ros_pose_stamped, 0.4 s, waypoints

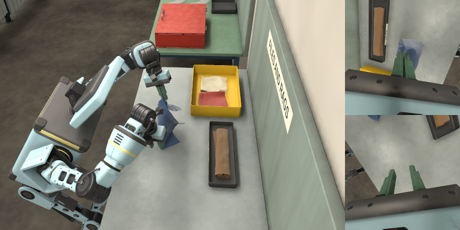R 526 -188 284, 14 23 -96, 97 -22 9, 32. L 531 70 329, 31 -20 -93, -94 6 -32, 2. Base. Camera 706 -1136 1276, -9 75 -65, 100 9 -3
right_pose: {position: {x: 0.5262, y: -0.1882, z: 0.2843}, orientation: {x: -0.771, y: -0.622, z: -0.129, w: 0.044}}
right_gripper: {position: 0.0320}
left_pose: {position: {x: 0.5313, y: 0.0704, z: 0.3289}, orientation: {x: -0.662, y: 0.726, z: -0.180, w: 0.048}}
left_gripper: {position: 0.0019}
base: {forward: 0.0000, left: 0.0000, turn_left: 0.000}

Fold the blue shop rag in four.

right_pose: {position: {x: 0.5275, y: -0.1757, z: 0.2706}, orientation: {x: -0.738, y: -0.643, z: -0.159, w: 0.126}}
right_gripper: {position: 0.0350}
left_pose: {position: {x: 0.5319, y: 0.1278, z: 0.3832}, orientation: {x: -0.677, y: 0.705, z: -0.165, w: 0.133}}
left_gripper: {position: 0.0007}
base: {forward: 0.0000, left: -0.0002, turn_left: 0.000}
